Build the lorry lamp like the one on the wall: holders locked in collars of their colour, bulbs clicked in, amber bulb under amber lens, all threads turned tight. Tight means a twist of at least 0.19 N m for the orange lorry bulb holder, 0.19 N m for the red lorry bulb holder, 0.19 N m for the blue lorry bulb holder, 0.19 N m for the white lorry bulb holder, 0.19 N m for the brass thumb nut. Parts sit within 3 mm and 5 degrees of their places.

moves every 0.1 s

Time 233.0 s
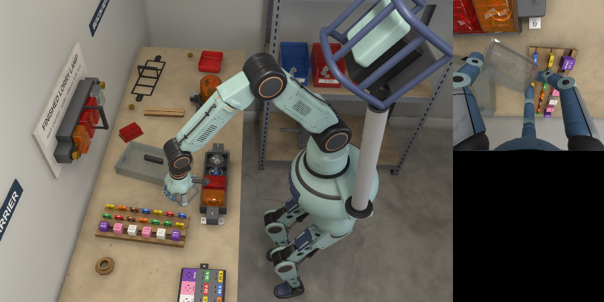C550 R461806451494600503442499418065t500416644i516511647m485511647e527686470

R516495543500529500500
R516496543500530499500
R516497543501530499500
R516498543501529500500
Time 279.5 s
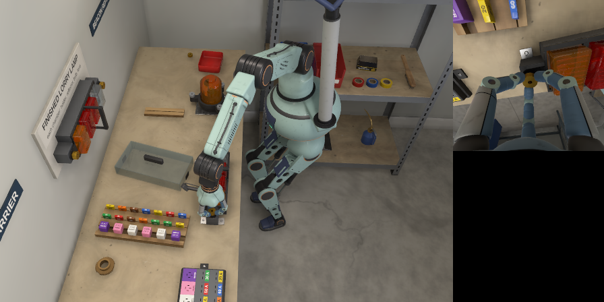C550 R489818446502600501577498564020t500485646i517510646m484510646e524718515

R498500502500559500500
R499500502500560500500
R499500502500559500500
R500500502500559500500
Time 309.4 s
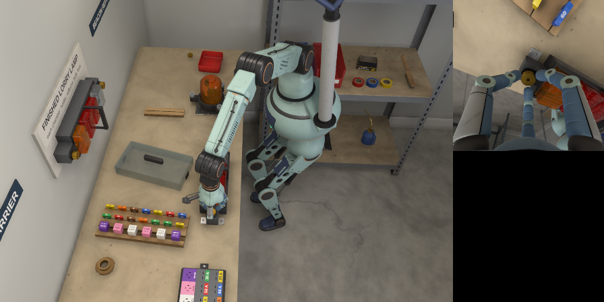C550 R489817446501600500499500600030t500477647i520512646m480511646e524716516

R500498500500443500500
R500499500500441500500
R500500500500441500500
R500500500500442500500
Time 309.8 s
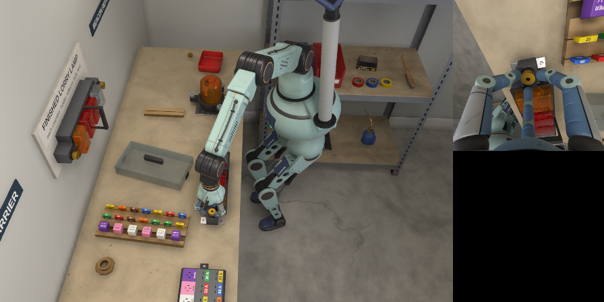C550 R489817446501600500430501571030t500477647i520512646m480511646e524716516

R500500500500442500500
R500500500500441500500
R500500500501441500500
R500500500501441500500
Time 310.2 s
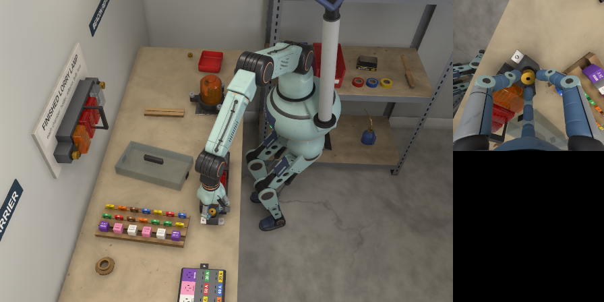C550 R489817446500600500402500480030t500477647i520512646m480511646e524716516

R500501500500441500500
R500503500500442500500
R500503500500441500500
R500503500500445500500
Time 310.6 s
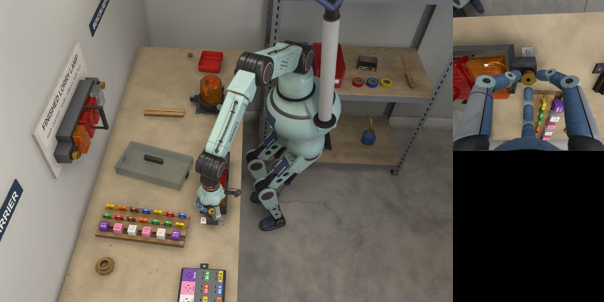C550 R489818446500600500452500412030t500477647i520512646m480511646e524716516

R500502500500465500500
R500501500501488500500
hold
R500500500500500500500
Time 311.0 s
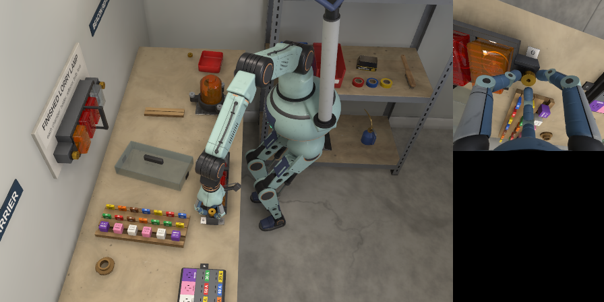C550 R489818446500600500471500404030t500477647i520512646m480511646e524716515

hold
hold
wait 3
R500501500
hold
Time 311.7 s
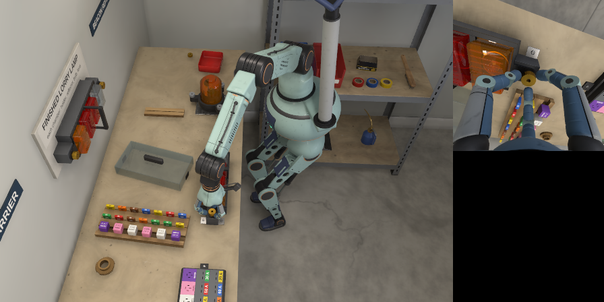C550 R489818446500600500471500404030t500477647i520512646m480511646e524716515

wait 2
Rt500505500i497498500m504498500
hold
Rt500505500i497498500m504498500
Rt500500499i496498500m504498500
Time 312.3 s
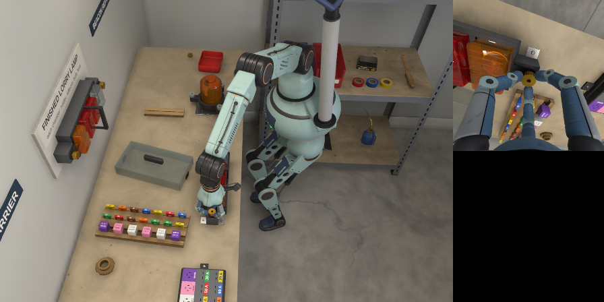C550 R489818446500600500471500404024t500481647i518510646m483510647e524716515

R500500500t500499499i501500500m504498500
Rt500504499i498499499m503498499
Rt500510497i491494496m509495495
Rt500513495i486492493m514492492
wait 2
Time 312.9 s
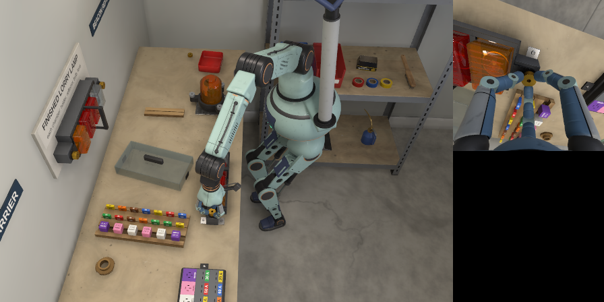C550 R489819446500600500471500404020t500482646i516510646m485509646e524716515

R500500500500513500500
R500500500500537500500
R500500500500553500500
R500500500499558500500i486493493
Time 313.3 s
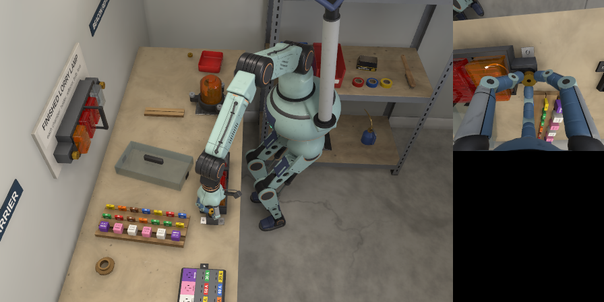C550 R489819446501600500431501427020t500482646i517509646m485509646e524716515

R500500500499559500500t500513494i484492492m515491491
R500500499500559500500t500515493i482491491m517490490
R499500499500560500500i482491489m518489489
R499499500500559501500i482491490
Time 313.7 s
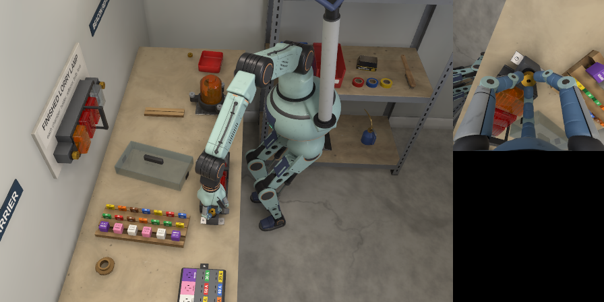C550 R489819446501600500400501507019t500482646i516509646m485508646e524717515

R499499500500558501500t500516492
R499500500499558500500
R499500500499559500500m517490489
R499499500500559500500
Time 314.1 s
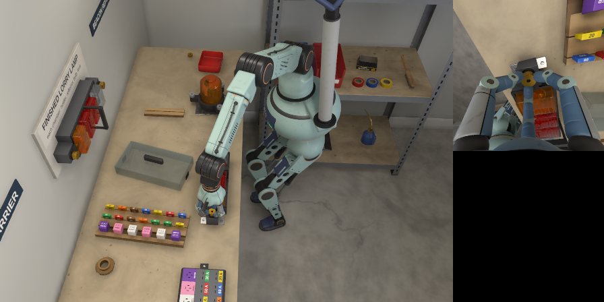C550 R489819446501600500442500582019t500482646i516509646m485509646e524716515

R499499500500558501500
R499499500500559501500
R499499500500547500500
R498499501500523500500
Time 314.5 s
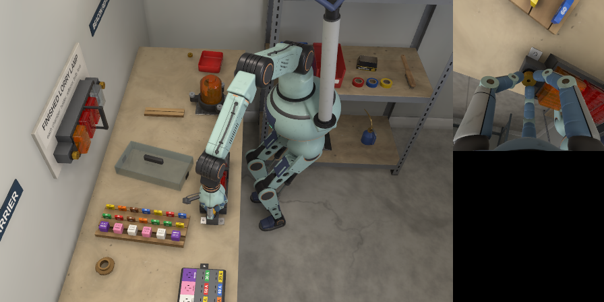C550 R489819446501600500518500598020t500483646i517507646m487511646e524717515

R498499501i480494490m515486490
R499499501500501501500
Ri479496490m514485490
R498499501500500500500
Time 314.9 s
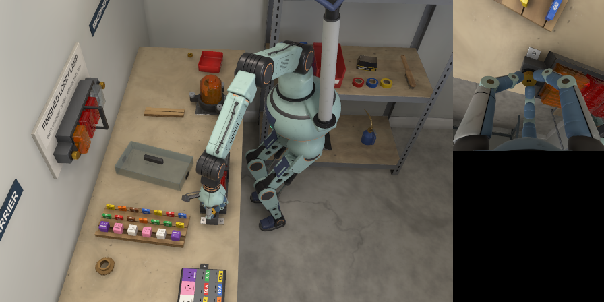C550 R489819446500600500524500597020t500483646i517508646m486511646e524716515

Rt500508497i489498496m508492496
Rt500499500i500499500m501500500
Rt500498500i502500500m499501500
Rt500496500i504501500m497502500
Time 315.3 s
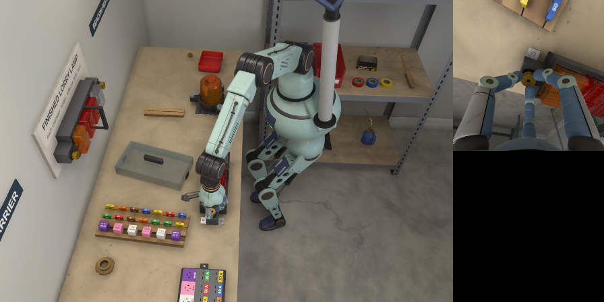C550 R489818446500600500524500597023t500480647i518508646m484512647e524716515

Rm499501499
Ri501501500
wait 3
R500499500
R500498500500488500500
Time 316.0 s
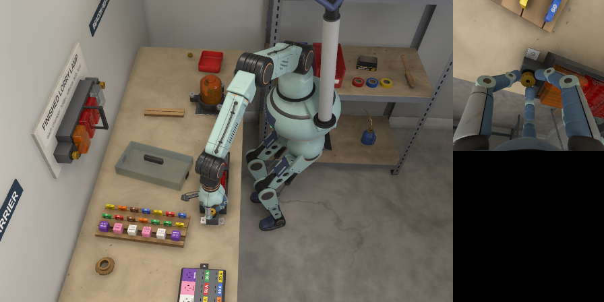C550 R489818446500600500523500597028t500478647i520509646m483513646e524716516

R500497500500467500500
R501498500500452500500m499500500
R501500500500446500500i500501500m498499500
R500502500500447500500t500499500i500502500m497499500
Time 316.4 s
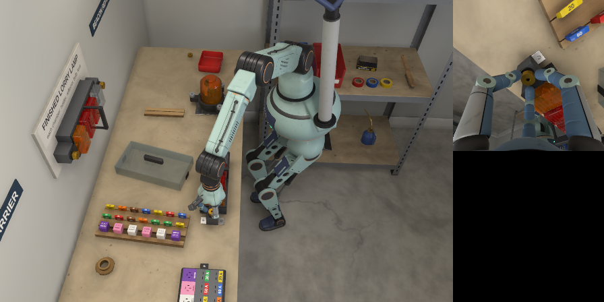C550 R489818446500600500462500592028t500478647i520509646m482513646e524716516

R499502500501447500500
R500502500501446500500
R500501500500446500500m499500501
R500500500500446500500
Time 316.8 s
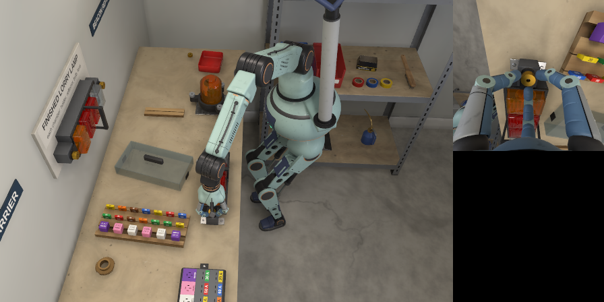C550 R489818446500600500407500537029t500477647i520511646m481511646e524716516

R500500500500446500500m499501501
R500501500501446499500
R500502500501446500500
R500503500500447500500
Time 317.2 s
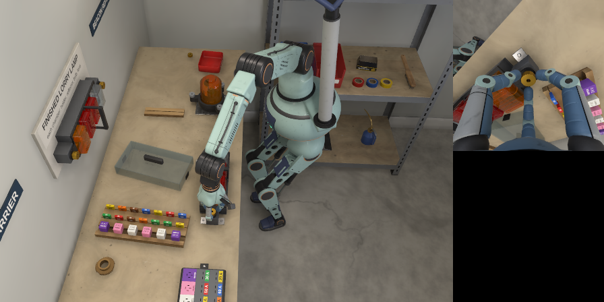C550 R489818446500600500405501468030t500477647i520511646m480512647e524716515

R500503500500446500500
R500503500500459500500
R500501500500480500500
hold
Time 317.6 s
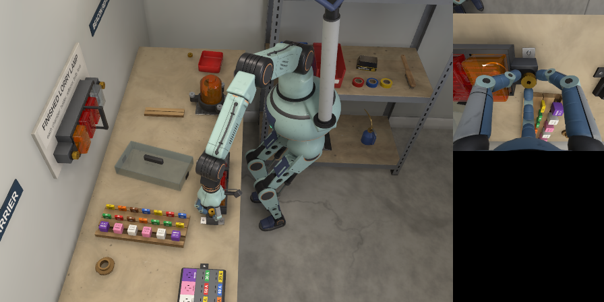C550 R489820446500600500447500415030t500477647i520511646m480512647e524717515

hold
hold
Rt500505500i496498500m505497500
hold
Rt500505500i496498500m505497500
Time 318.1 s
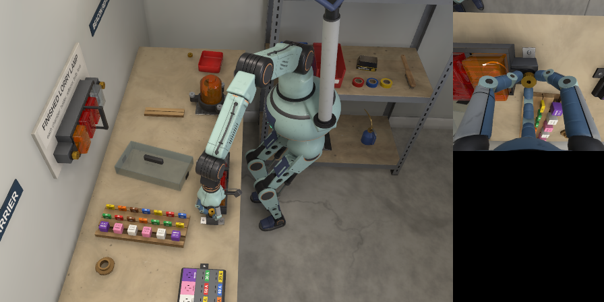C550 R489819446500600500447500415023t500481647i518510647m483510647e524717515

Rt500501500i500501500m505497500
Rt500506497i493496497m507496496
Rt500516492i480489489m520489488
Rt500520489i475486484m524486483
R500500500t500519490
Rt500519490
Ri476486485m524486484
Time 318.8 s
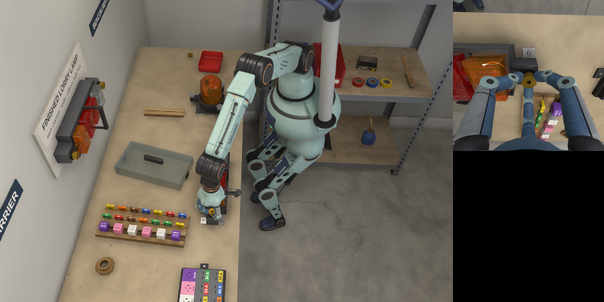C550 R489820446500600500447500415019t500483646i516509646m486508646e524717515

R500500500500506500500t500520490i476486484m525486483
R500500500500517500500t500520489i475485483m525485482
R500500500500525500500t500521489
R500500499500528500500t500522487i471486480m526482480
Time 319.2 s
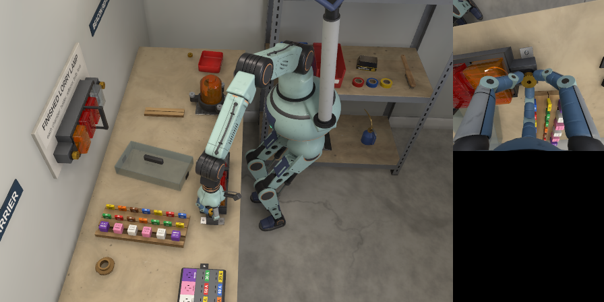C550 R489820447500600500430500428019t500483646i518506646m488510646e524717515

R500499499500528500500t500525485i467487477m527479477
R500499499500528500500t500526485i465488476m526477477
R501499499500523500500i464489476
Ri464490476m524476478
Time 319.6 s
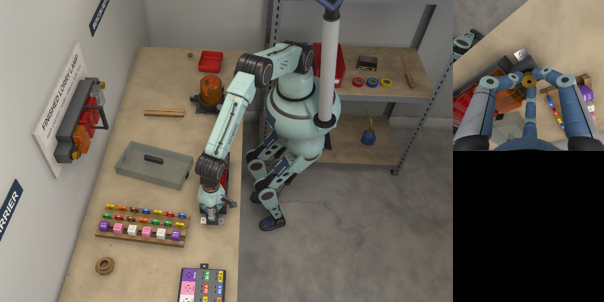C550 R489820447501600501408501460019t500483646i519504645m490513645e524717515

R500499499i464491476m523473477
R499499500499501500500i465493477m524472476
hold
Rt501526484i464494477m523471476
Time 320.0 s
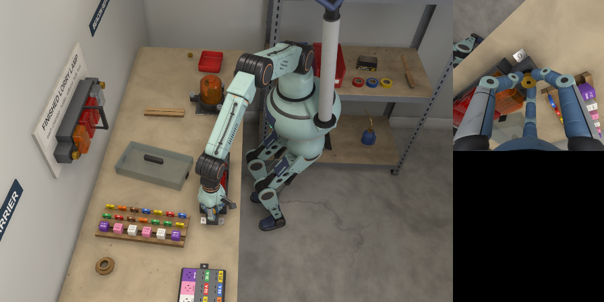C550 R489820446501600500407501462019t500483646i518503645m489513646e524717515

R500499500500507500500
R500499500500520500500t501526484i464495477m523470475
R499499500500530500500
R499499500500533500500t501526485i463497478m522467475
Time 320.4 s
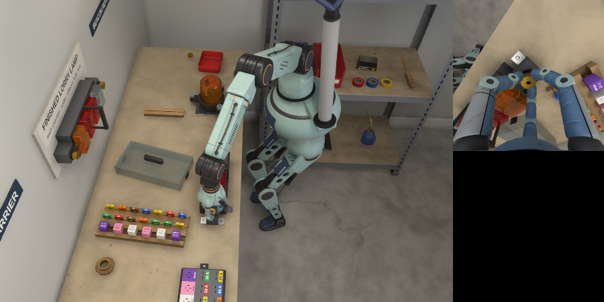C550 R489820446501600500401501486019t500483646i517503645m490514646e524717515

R499499500500526500500
R500499500500514501500t501526484i463498477m521466474
hold
Rt501526484
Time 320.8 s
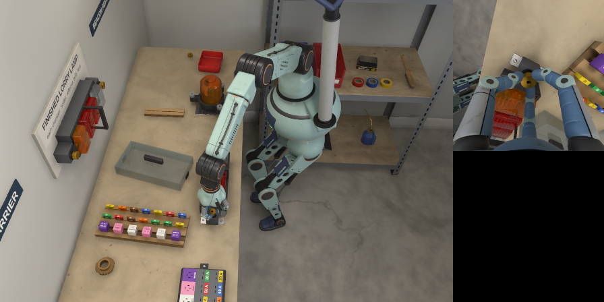C550 R489820446500600501400500509018t500482646i517505645m487511646e524717515

Rt501526484
Rt501514493i479497490m516486489
Rt500501500i500499500m501500500
Rt500498500i502500500m499501500
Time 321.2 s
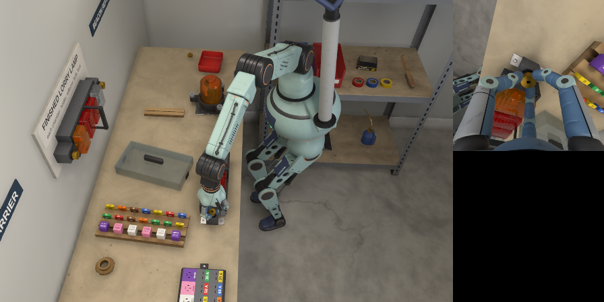C550 R489820446500600500400500509020t500482646i518506646m487512646e524717515

Rt500496500i503502500m497501500
hold
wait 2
Ri500501500m497500500
Ri500503500
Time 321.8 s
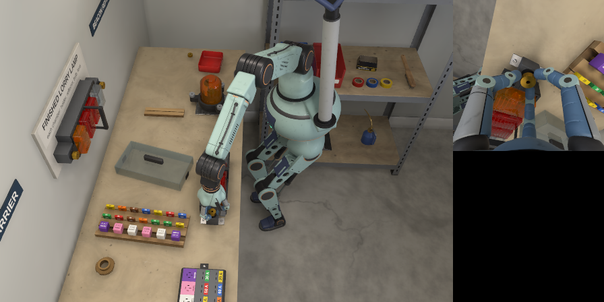C550 R489820446500600500401500510027t500478646i520508646m484513646e524717515

R500499500m497499500
R500497500500489500500m497499500
R500496501500469499500m497500500
R500498501500455499500t500499500
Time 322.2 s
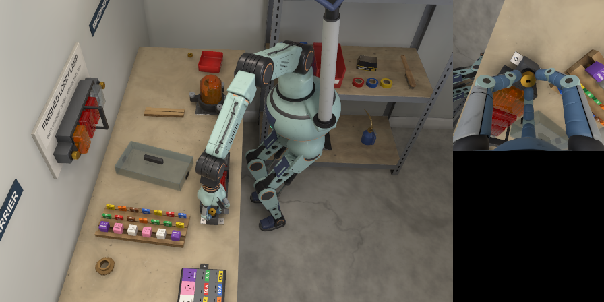C550 R489818446500600500401500489029t500478646i520510646m481512646e524716515

R499501500500452500500i500501500
R500503499500451500500
R500504500500450500500
R500502500500462500500
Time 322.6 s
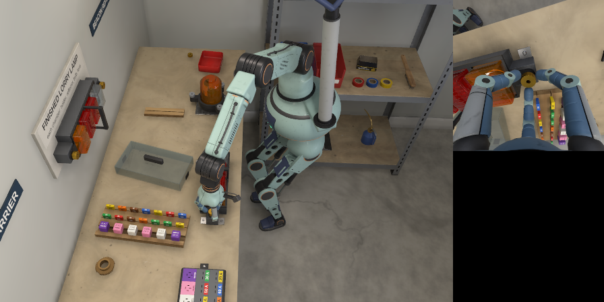C550 R489819446500600500434500425031t500477646i520511646m480512646e524717515

R500501500500481500500
hold
hold
hold
Rt500504500i497499500m503498500
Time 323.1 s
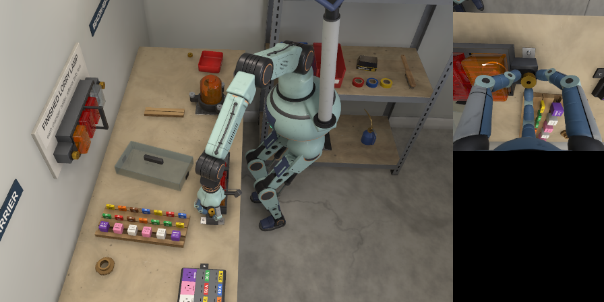C550 R489820446500600500447500415031t500477646i520511646m480512646e524717515

hold
Rt500504500i497499500
Rt500505500i497498500m503498500
Rt500499500i497498500m503498500
Rt500499500i501501501m503498501
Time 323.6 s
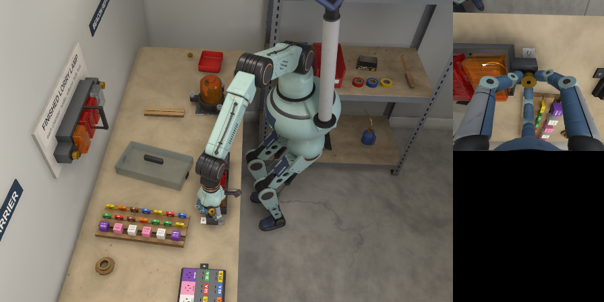C550 R489820446500600500447500415024t500480647i517510647m483510647e524717515

Rt500507497i494497497m506496497
Rt500518492i481489489m518489489
Rt500521489i475486484m523487484
Rt500520490
Rt500522489i474486483m524485483
Rt500524487i471484480m527483480
